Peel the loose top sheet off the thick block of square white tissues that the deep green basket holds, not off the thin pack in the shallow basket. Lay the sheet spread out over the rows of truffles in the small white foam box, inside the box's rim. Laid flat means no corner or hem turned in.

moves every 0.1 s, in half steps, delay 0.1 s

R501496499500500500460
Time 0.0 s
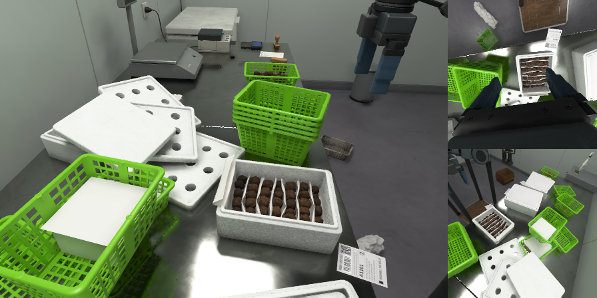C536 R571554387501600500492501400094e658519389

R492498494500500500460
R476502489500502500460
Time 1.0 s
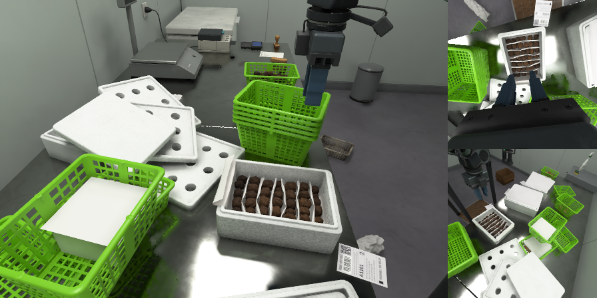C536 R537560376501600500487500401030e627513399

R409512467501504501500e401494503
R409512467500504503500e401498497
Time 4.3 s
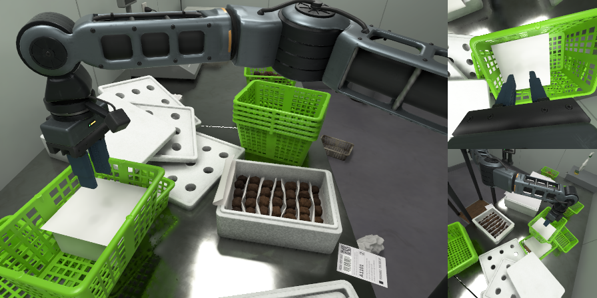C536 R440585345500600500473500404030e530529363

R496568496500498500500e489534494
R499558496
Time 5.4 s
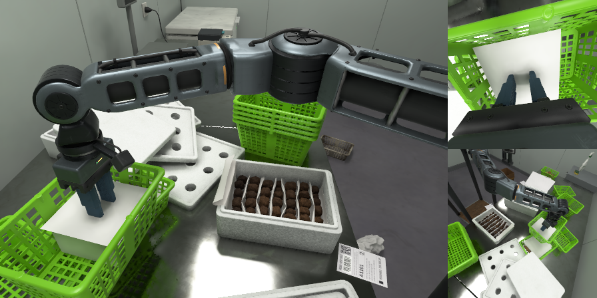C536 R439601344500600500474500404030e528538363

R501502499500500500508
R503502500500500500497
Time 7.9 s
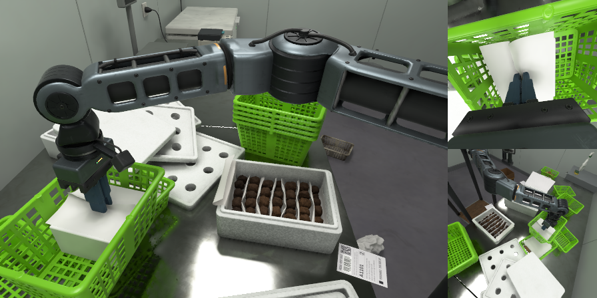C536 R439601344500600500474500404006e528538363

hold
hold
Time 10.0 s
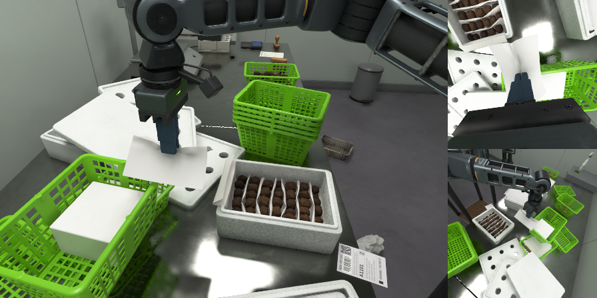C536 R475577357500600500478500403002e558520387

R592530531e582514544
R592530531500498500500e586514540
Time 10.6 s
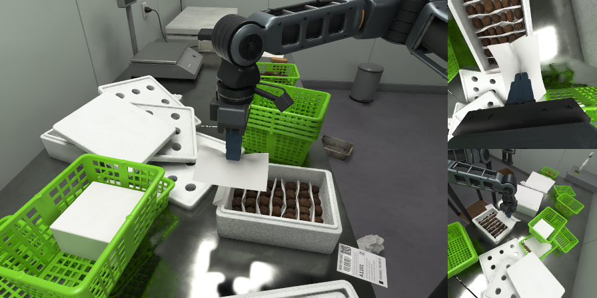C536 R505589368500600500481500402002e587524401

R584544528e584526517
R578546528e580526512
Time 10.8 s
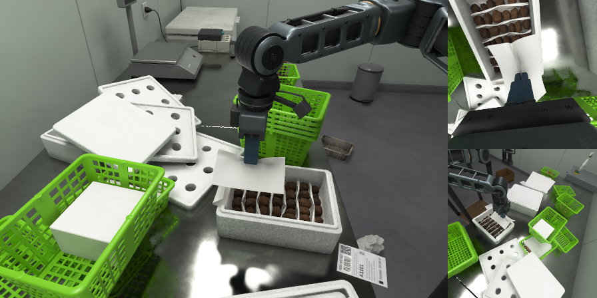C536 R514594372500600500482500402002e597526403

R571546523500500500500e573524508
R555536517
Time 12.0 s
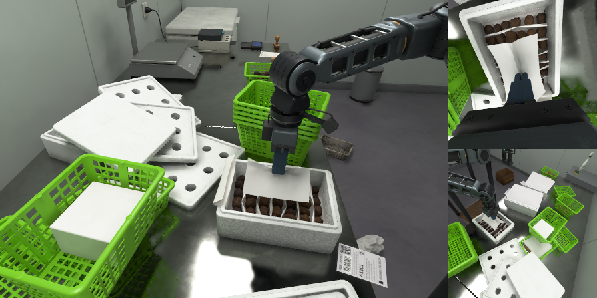C536 R529605377500600500482500402002e615533405

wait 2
R499510499
R497526500
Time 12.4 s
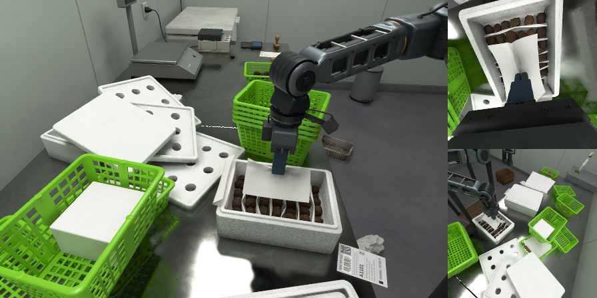C536 R529605377500600500482500402002e615533405

R497540500501500501500
R499548501
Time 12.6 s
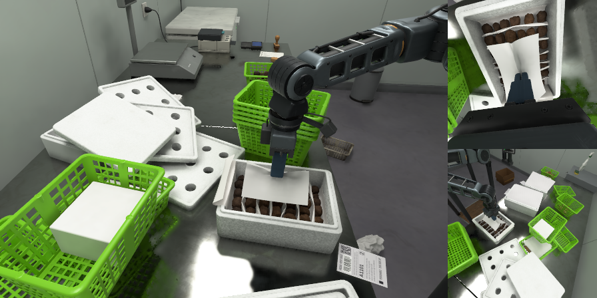C536 R529608377501600500482500402002e614535405

R499546501e490526501
R500542500e493524501
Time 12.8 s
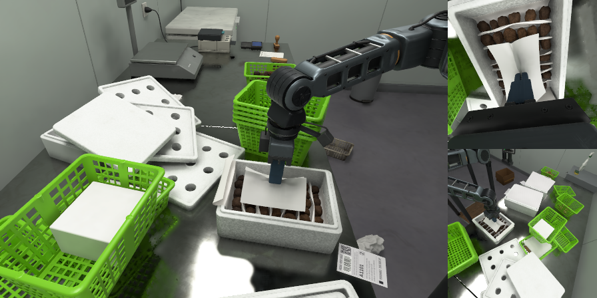C536 R528614378500600500482500402002e613539405

R501540499e496524501
R500536497
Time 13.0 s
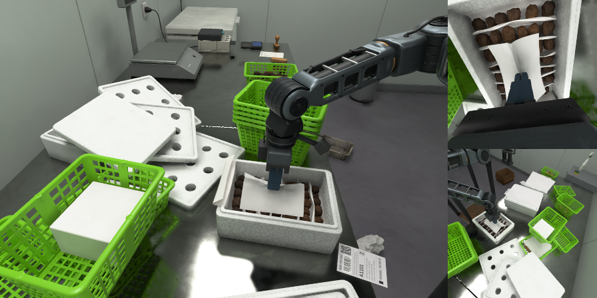C536 R528619378500600500482500402002e612541405

R501528499
R503520497
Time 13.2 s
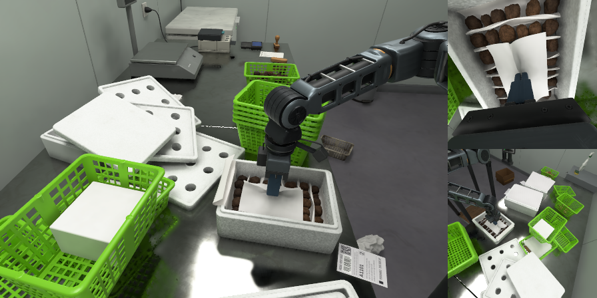C536 R528624378500600500482500402002e612544406

R503516497
R501512499
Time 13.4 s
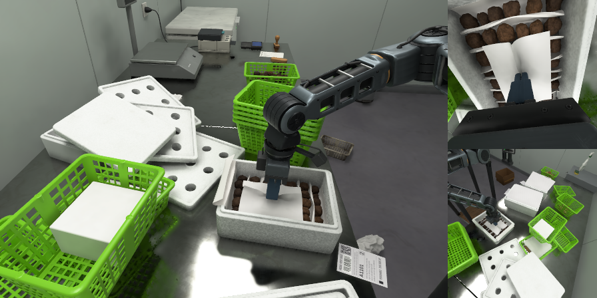C536 R528627378500600500482500402002e612546406

hold
hold
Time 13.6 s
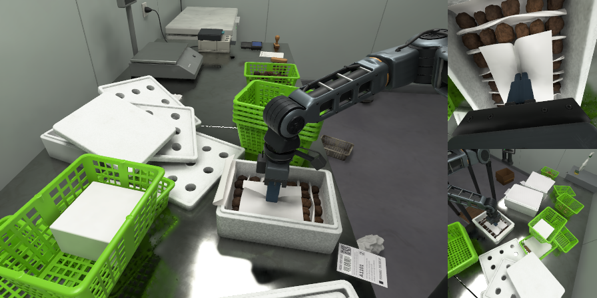C536 R528628378500600500482500402002e612547406

hold
hold
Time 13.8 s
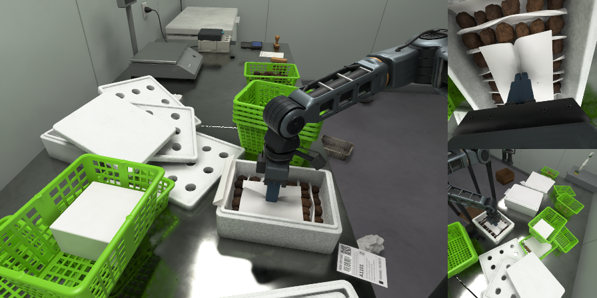C536 R528628378500600501482501402002e612547406

hold
hold
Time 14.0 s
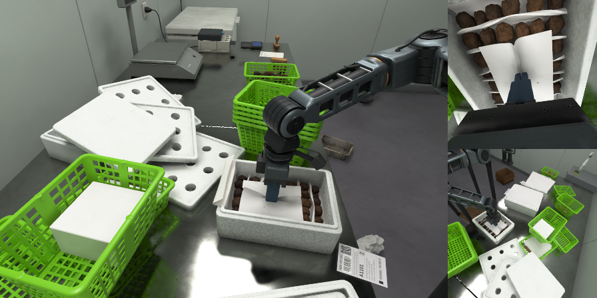C536 R528628378500600501482501402002e611547406

hold
hold
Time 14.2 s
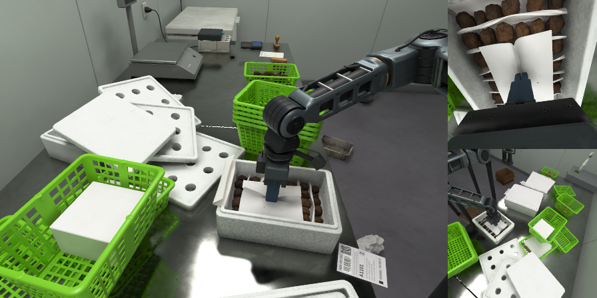C536 R528628378500600501482501402002e611547406

hold
hold
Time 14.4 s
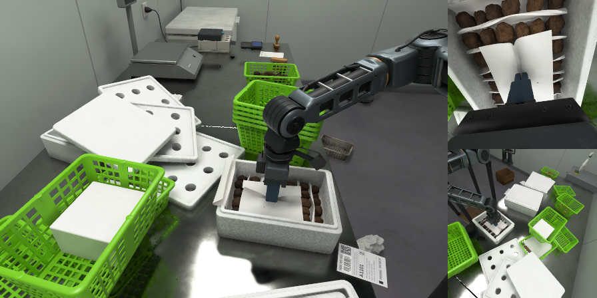C536 R528628378500600501482501402002e611547406

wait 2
R503502497500500500529
hold
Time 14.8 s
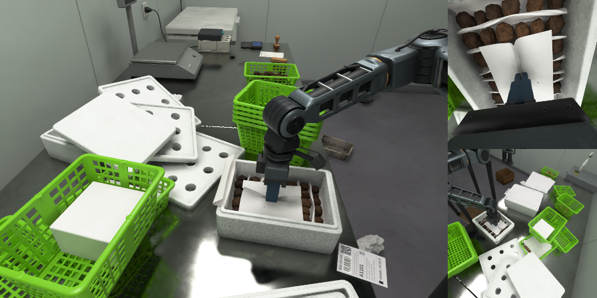C536 R528628378500600501482501402002e611547406

hold
hold
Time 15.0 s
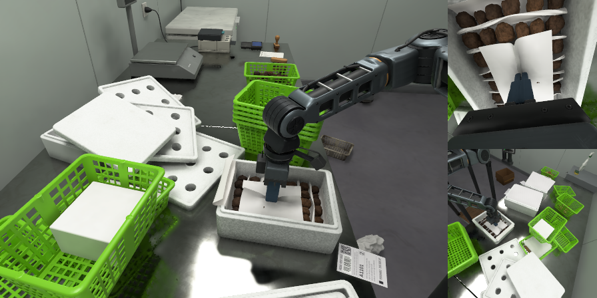C536 R528628378500600501482501402002e611547406

hold
hold
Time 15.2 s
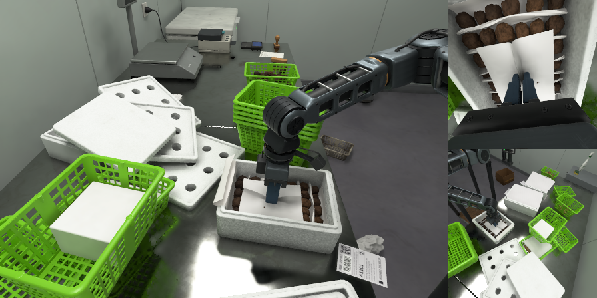C536 R528628378500600501482501402014e611547406

R501500499499500501500
R501498499
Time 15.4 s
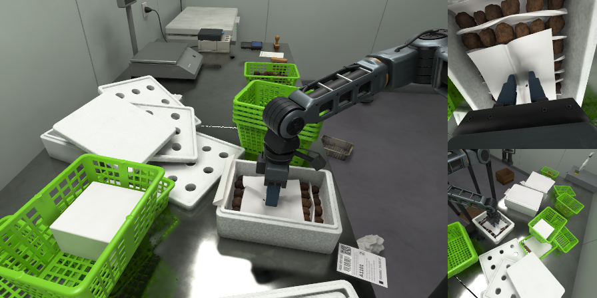C536 R528628378500600501482501402031e611547406

R501494499
R501478499
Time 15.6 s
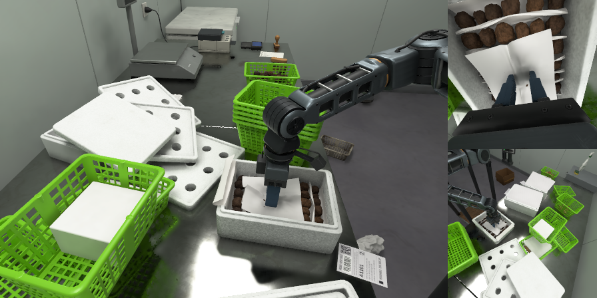C536 R528629378500600500482500402031e612547406

R501454499
R503426500e507450499
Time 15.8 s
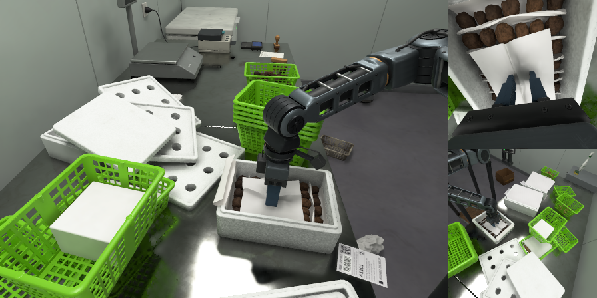C536 R528627378500600500482500402031e612547406

R503406500e509438497
R501396499e506438495
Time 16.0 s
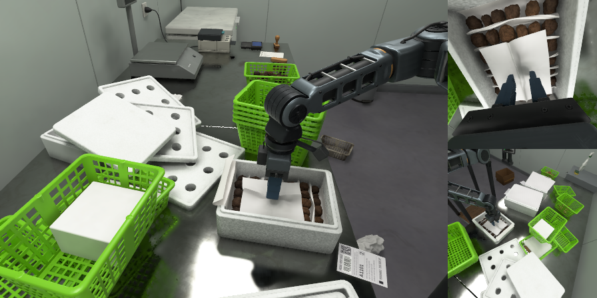C536 R528620378500600500482500402031e613542405

R501402499e504444493
R503424500e504456493
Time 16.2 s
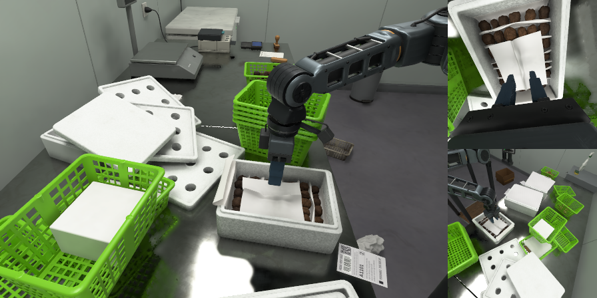C536 R528608378500600500482500402031e614534405

R503450500
R501474499
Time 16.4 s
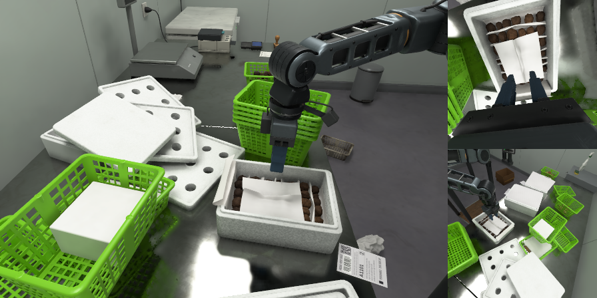C536 R528600378500600500482500402031e615529404

hold
hold
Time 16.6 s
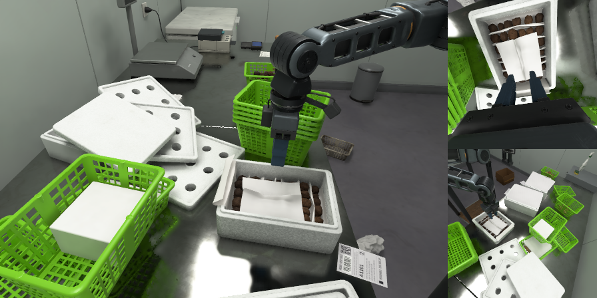C536 R528597378500600500482500402031e615528404

hold
hold
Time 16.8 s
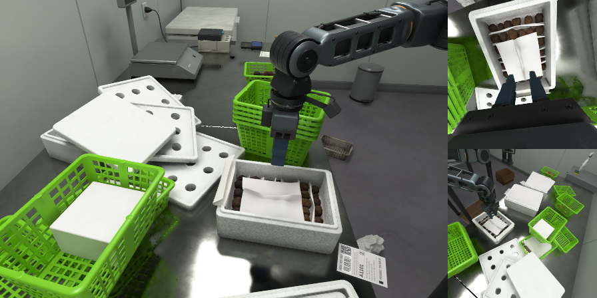C536 R528597378500600500482500402031e615528404

hold
hold
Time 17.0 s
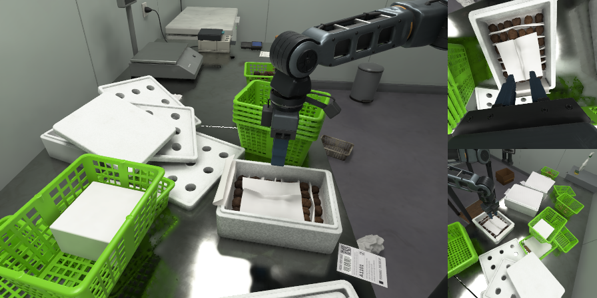C536 R528597378500600500482500402031e615528404

hold
hold
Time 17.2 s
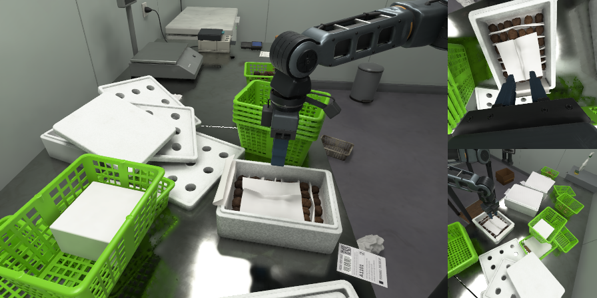C536 R528597378500600500482500402031e615528404

hold
hold
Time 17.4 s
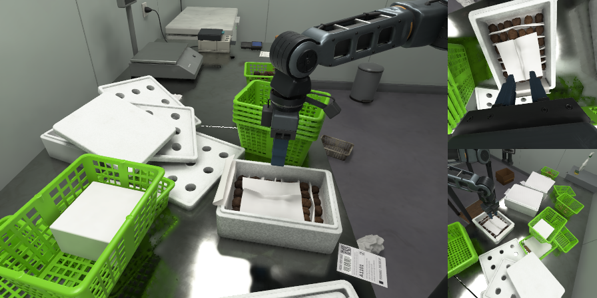C536 R528597378500600500482500402031e615528404

done
